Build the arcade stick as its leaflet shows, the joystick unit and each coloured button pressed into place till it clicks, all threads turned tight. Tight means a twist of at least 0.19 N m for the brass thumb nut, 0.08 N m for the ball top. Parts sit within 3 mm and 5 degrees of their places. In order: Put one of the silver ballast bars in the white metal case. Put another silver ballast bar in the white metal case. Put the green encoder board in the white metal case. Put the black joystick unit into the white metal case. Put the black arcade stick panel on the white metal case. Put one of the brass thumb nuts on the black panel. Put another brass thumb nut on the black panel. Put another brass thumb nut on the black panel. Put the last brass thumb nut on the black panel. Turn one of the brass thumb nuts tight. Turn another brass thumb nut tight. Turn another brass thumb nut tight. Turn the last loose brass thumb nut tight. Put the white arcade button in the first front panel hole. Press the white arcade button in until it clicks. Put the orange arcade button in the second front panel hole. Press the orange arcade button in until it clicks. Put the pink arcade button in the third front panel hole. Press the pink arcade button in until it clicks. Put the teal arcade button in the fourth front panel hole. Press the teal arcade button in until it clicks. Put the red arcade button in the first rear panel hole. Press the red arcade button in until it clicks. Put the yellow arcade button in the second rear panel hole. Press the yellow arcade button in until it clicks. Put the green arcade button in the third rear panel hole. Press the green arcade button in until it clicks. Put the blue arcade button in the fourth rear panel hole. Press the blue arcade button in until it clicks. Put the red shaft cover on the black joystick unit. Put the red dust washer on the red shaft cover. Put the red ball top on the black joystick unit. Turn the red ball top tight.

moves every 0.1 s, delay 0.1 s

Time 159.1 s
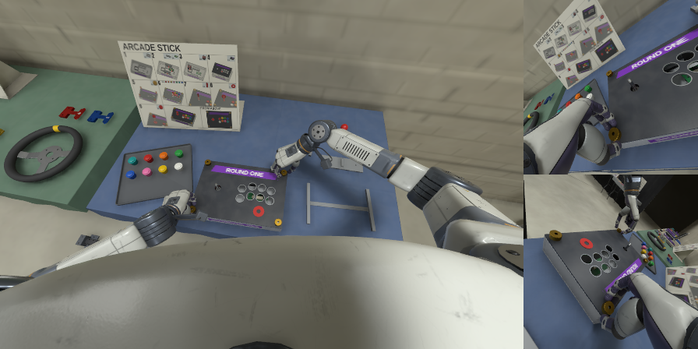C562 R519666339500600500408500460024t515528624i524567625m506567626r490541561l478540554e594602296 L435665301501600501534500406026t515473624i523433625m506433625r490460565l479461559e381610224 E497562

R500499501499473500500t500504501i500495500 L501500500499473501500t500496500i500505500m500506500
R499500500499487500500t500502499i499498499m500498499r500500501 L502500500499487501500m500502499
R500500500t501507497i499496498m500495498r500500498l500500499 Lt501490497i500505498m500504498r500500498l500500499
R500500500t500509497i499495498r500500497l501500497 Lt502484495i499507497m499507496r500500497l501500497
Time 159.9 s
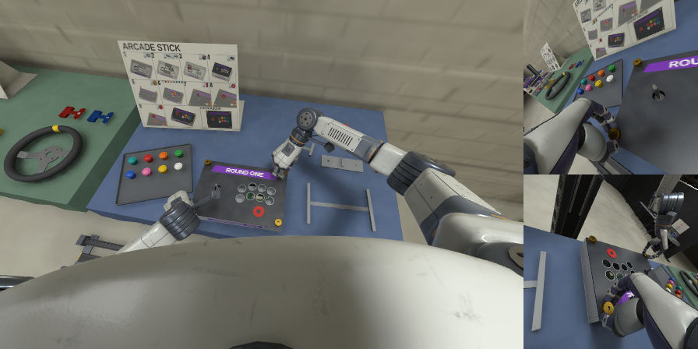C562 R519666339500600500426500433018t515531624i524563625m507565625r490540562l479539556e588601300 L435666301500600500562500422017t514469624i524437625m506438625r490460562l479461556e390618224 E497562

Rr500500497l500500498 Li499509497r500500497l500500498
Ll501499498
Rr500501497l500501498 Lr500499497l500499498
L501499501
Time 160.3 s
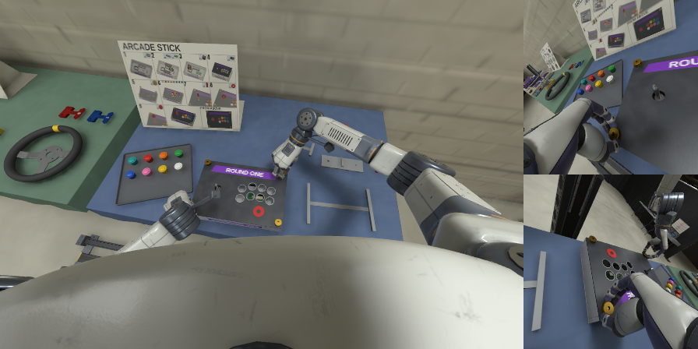C562 R519666339500600500426500433018t515531624i524563626m507565625r490540560l479540554e588601300 L435665301500600500562500422017t514469624i524438625m505438625r490460559l479460554e390618224 E497562

Ll500499498
R500500500500502500500r499501498l500501499 L501500500500502500500r499499499
R500500500500511500500 L500500500500511500500
R500500500500524500500 L500499500500524500500
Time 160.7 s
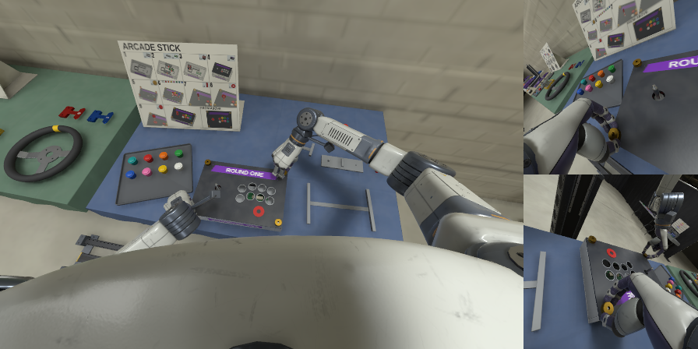C562 R519666339500600500424500435018t515531624i524563626m507565625r490541557l479541552e589602299 L436666301500600500560500420016t515469624i524438625m505438625r490459557l479459552e388617224 E497562

R500500499500539500500r500502499l500501499e529503476 L500499500500540499500r500499499l500499499
R501500499501551500500 L500500500500551499500
R501500499501556500500 L500500500500556499500
R500500499500555501500t502513496i499493498m499494498e520517458 L500500500500555499500
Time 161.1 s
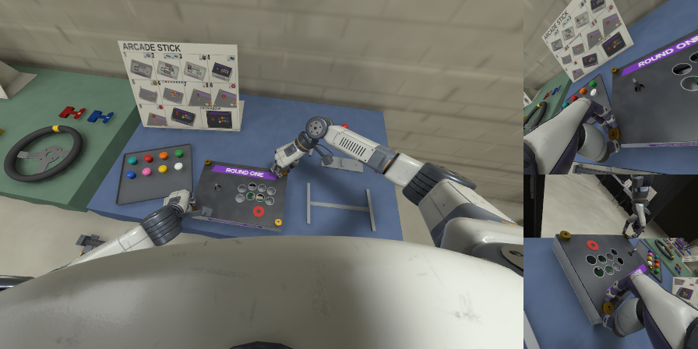C562 R520666339501600500401501486017t514531624i524563626m507565625r490543556l478542551e602603288 L435666301499600500507500400016t516469624i524438625m505438625r490458556l478458551e370597228 E497562

R500500500500550501500t503514496m499493498e509523460 L500500500500550499500
R500500500500544500500t503515495i499492497 L500500500500543499500
R500500500501539500500t503516495m500492497 L499500500500538499500
R500500500500535500500t502514496m500493498 L499500500500534499500
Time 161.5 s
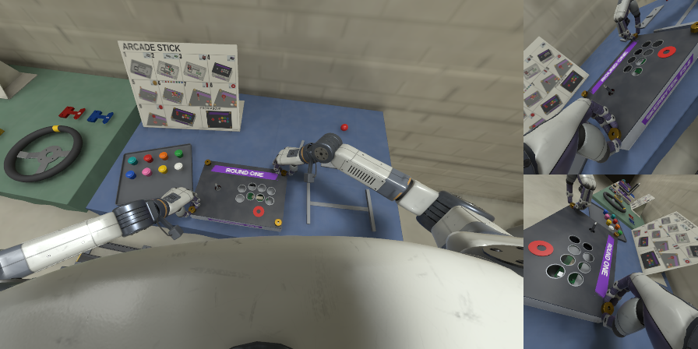C562 R519666339500600500414500551017t514532624i524562625m506564625r490543556l478542551e603611275 L435666301499600500443499418016t516469624i524438625m505438625r490458556l478458551e361581238 E497562

R500499500500532500500t502510497i498494498m500495498 L499500500500531500500
R500499500500530499500 L499500500500530500500e498486523
R500500500501530499500 L499500501500530500500t500484495r500499500
R500500500500532499500 L499500501500532500500
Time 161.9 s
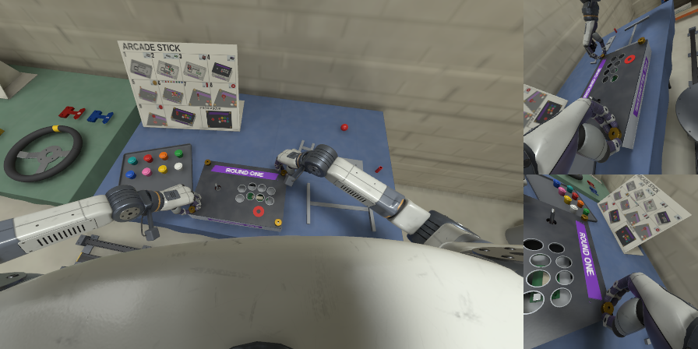C562 R519666338500600500444500583017t514532624i524563625m506564625r490543556l478542551e597620266 L435666301500600500413500450016t517469624i524437625m505438625r490458556l478458551e360575246 E497562

R500499499500535500500 L500500500500535500500
R500500500500538500500t502511497 L500500501499538500500
R500500500500544499500 L500500501499545500500t498485495m501508496
R500500500500551499500 L500500501500552500500t498486496m500507497
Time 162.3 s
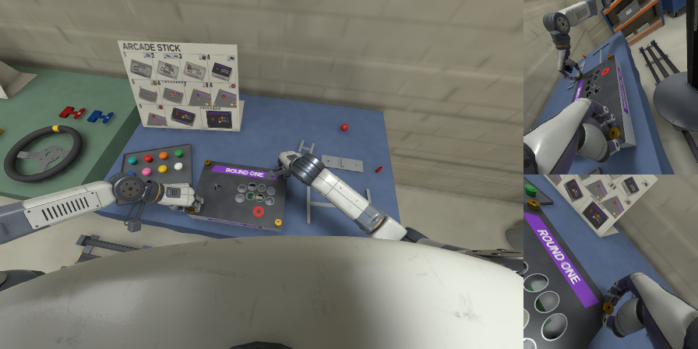C562 R519666338499600500491500600017t515532624i524563625m506564625r490543556l478542551e581630259 L435666302500600500400500497016t517469624i524436626m505438625r490457556l478458551e363579254 E497562

R499500500500548499500t500505499i499497499m500498499e447514498 L500499501500549500500t499494499i499504499m500503499
R499499500500538499500t499500500i500501500m500501500e464505509 L500499501499540500500t501501500i500499500m499500500
R500499500500516499500t500497500i500502500m500503500 L500500501499517501500t501503500i500497500m500498500
R501500499500491499500i500502500 L500500500499492501500t500504500i500497500m500497500
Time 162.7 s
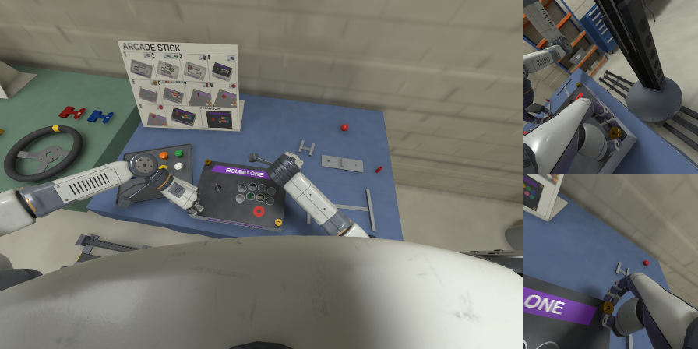C562 R519666338499600500545500589019t515531624i524564625m506565625r490543556l478542551e567633258 L435666302501600500414500551018t517469624i524435626m505437626r490457556l478458551e368583262 E497562

R501500499500467499500e535493498 L499500498500468501500
R501500499500451500500m500499500 L499500498500452500500
R501500500500450500500 L500500498500450500500
R501499500500455501500 L500500499500456500500
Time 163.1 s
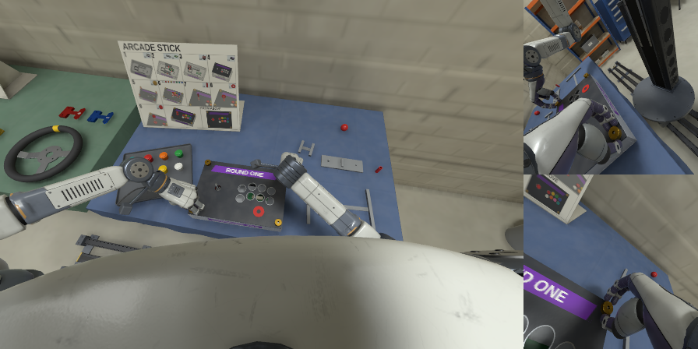C562 R519666339501600500513500599023t515529624i524566625m506567625r490543556l478542551e578631259 L435666302500600500402500519025t517473624i524432626m505434626r490457556l478458551e364581256 E497562

R500499500500461501500 L501500500500462500500
R500500500500463501500 L500500499500464500500t499500500m500499500r500501502l500502503
R500500500500466501500 L501499498501466499500r500503504l500501503e497498481
R501499500500467501500 L502499498501468499500t499501500r500502506l501502506e499507476
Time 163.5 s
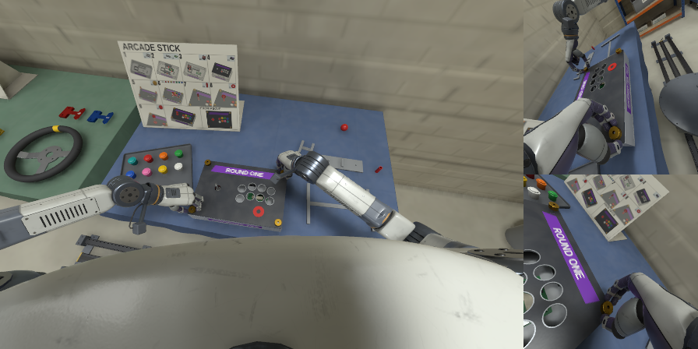C562 R519666338501600500452500588023t515529624i524567625m506566625r490543556l478542551e597619267 L435666302499600499409499458025t516473624i524432626m505433626r490458557l478459552e360576245 E497562

R500499500500467501500 L502500499500468500500m501499500r500501504l500501504e503517473
R500500501499465501500 L501500500500466500500l500500503
R500500501499463501500 L500500500500463500500t499500500r500500502l500500502
R501499501500462501500 L500500501501461500500r500500502
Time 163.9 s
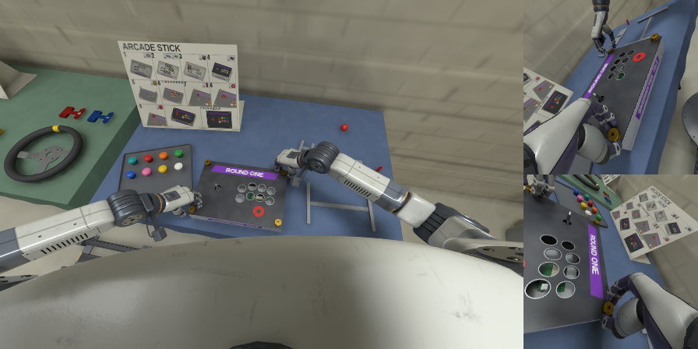C562 R519666339501600500417501556023t515529624i524566625m506567625r490543556l478542551e604609277 L435666301500600499437500422026t516474624i524432626m506432626r490460562l478460557e362583235 E497562

R501500501500457501500 L500500501501456501500r500500502
R500500501499453500500 L500500501500451501500r500500502l500500501
R499500501499448500500 L500500501500447501500r500500502
R499499501500444500500 L500500500500444501500
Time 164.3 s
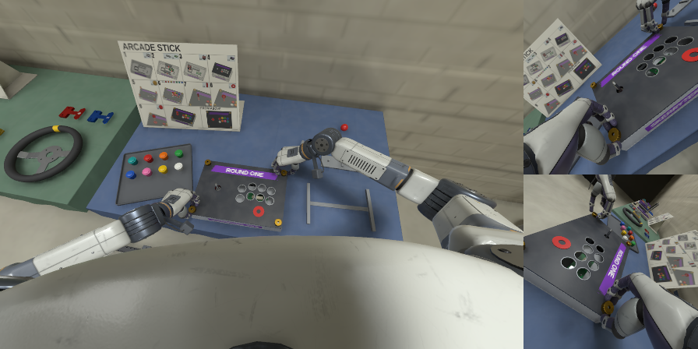C562 R520666339501600500400501507023t515529624i524567625m506567625r490543556l478542551e603604286 L435666301501600500486500401026t515474624i524432626m506432626r490460564l478460558e369595227 E497562

R499499501500448501500t500503500i500495500m500501500r500497510l501497509 L501500499500448501500t500495500i499507500m500506500l501501501
R500499501499459501500 L502501499499459501500
Ri500495500 Lt500495500m500506499
R500500500500504499500i499498499m500498500 L501501500499504501500t501496499i500502499m500502499
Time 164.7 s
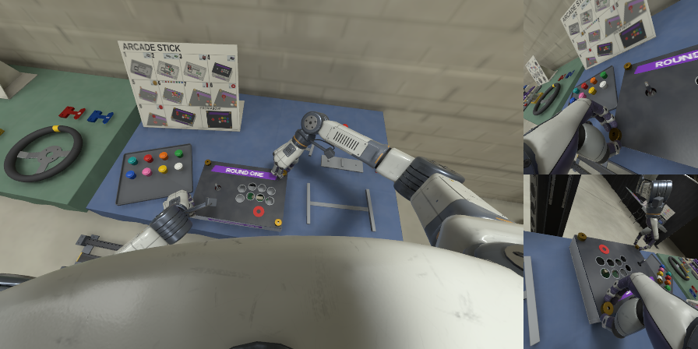C562 R519666339499600500421499438021t515530624i524564626m506567625r490540565l479539558e589602299 L435665301501600500556500417020t514471625i524437626m506436626r490460566l479461560e392619219 E497562

R500501500500528499500t501509498i499496498m500495499r500501498l500500498 L500501500500528501500t502490497i499505498m500504497r500500498l500500498e463471506
R500501499500546499500t501515495i498493497m500492497r500500497 L500501500500546500500t502483495i499507497m499507497r500500497
R500500499500555500500t502515495i498492497r500500497l501500497 L500500500500555500500t501483495i499508497l501500497
R500500499501557501500t502515496i498491498m500493498r500500497l501501497e528512460 L500500500499557499500i499509497m500508497r500500497
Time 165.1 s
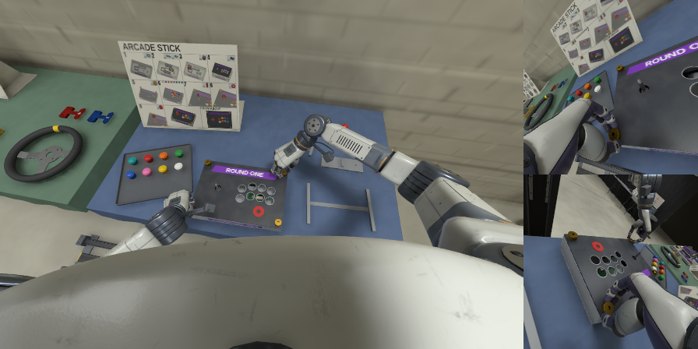C562 R520666339501600500403501476017t514532624i524563625m506565624r490540563l479539557e599604290 L435666302499600500517500402017t516470624i524438625m506438625r490460564l479461558e375603223 E497562

R499499499501553501500t503514496r500500497e513525454 L499500500499554499500r500500497l501499497
R499499500501547501500l500500498e496534452 L499500500500548499500t501483495
R500500500500542500500t503515495r500501497l500500498e488532458 L499500500500542499500r500500497l500500498
R500500500500539500500 L499500500500538499500l500500498
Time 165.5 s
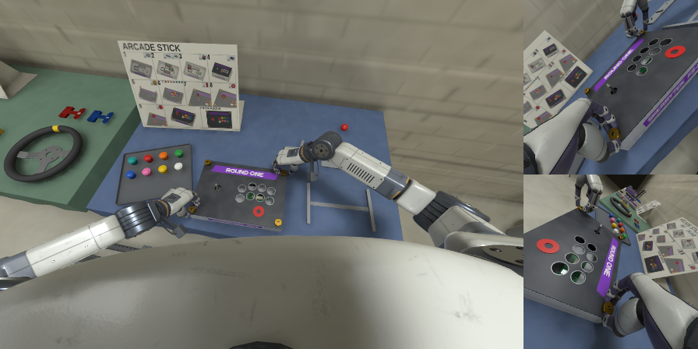C562 R519666339500600500407500538017t515532624i524563625m507564625r490540560l479540555e602612276 L435666301499600500455499411017t515470624i524438625m507438625r490460561l479460555e364587232 E497562

R500500500501535499500r500501497l500501498 L499500501500534499500r500499497l500500498
R500500500501533499500 L499500501500532500500
R500500500500532500500t502510497i499494498m499496498r500501498l500501498 L499500501500531500500l500499498
R500500500500533500500 L498500501500533500500r499499498
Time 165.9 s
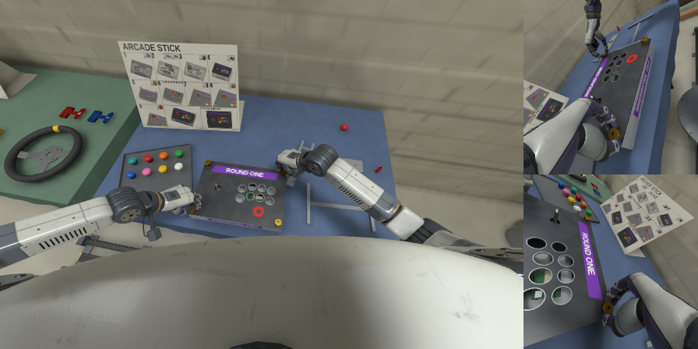C562 R519666339500600500442500582017t515532624i524563626m507565625r490541557l478541552e593624262 L435666301499600500415500447017t515469624i524438625m507437625r491459558l479460553e361577244 E497562

R500500500500535499500t501509497l500501499 L499500501499536500500
R500500500500538499500m500496499r499501499 L499500501499539499500
R500500500500544499500 L500500502500545499500t500485495r500498499l500499500
R499500500500551499500e448515496 L500500502500552500500t500486495r500499500e515518533
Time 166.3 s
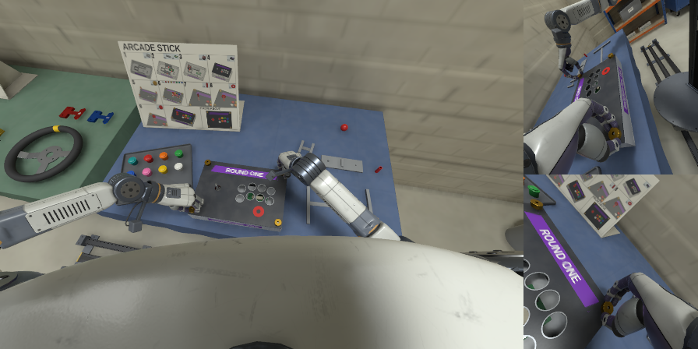C562 R519666338499600500489500599017t515532624i524564625m506565625r490542556l478542551e576632254 L435666301500600500400500495017t516468624i524437625m507437625r490458556l479459551e363581251 E497562

R499500500500549499500t500504499i499497499m500498499e462506513 L500500502500551500500t500493498i499505499m500504499
R500500500500539499500t500499500i500499500m500500499r501500500e476501520 L500500502499541500500t500501500i500499500m500499500r500501500l500501500
R500500500500518499500t500497500i500502500m500502500 L500499502499519500500t500502500i500498500m500498500
R500500499500494499500i500503500 L500500501500494500500t500504500i500497500m500496500
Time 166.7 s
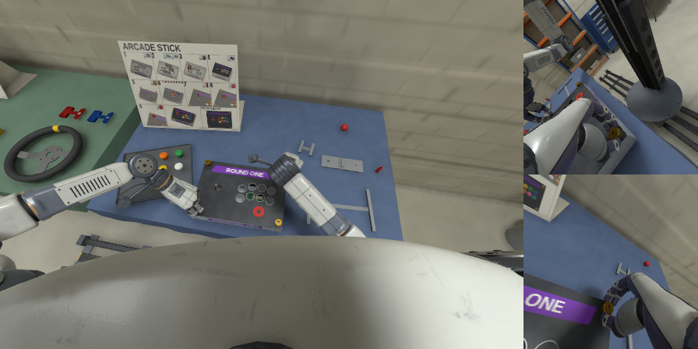C562 R519666338499600500544500590019t515531624i524564626m506565625r490543556l478542551e566634257 L435666302500600500413500550018t516469624i525436626m507436626r490458556l478458551e368585260 E497562

R501499499500469499500i500502500m500502500 L500500499500470501500
R501499500500453500500m500499500 L500500498500454501500
R501500500500448500500 L500499499500449500500t500501500m500500499
R501500500500451501500 L500500499500452499500m500501500
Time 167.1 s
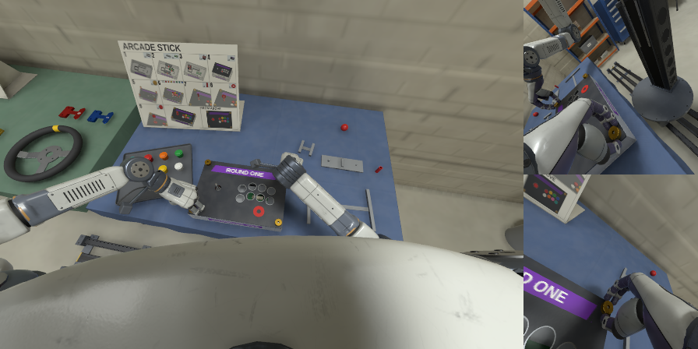C562 R519666338501600500515500599023t515529624i524567626m506567625r491543556l478542551e577631259 L435666302499600500402499521025t516473624i525432626m507432626r490458556l478459551e365583255 E497562

R500499500500455501500t500498500m500501500r499499502l500499501 L500500500500456499500r500501502l501500502e492489475
R500499501500459501500i500501500 L501500499500460500500r500502503l500500503e496499473
R500499500500462501500l500499501 L502499499501463500500e499507471
R501499500500463501500r500500502l500500501 L502499498501464500500t499501500r500500502l500500503e503514469
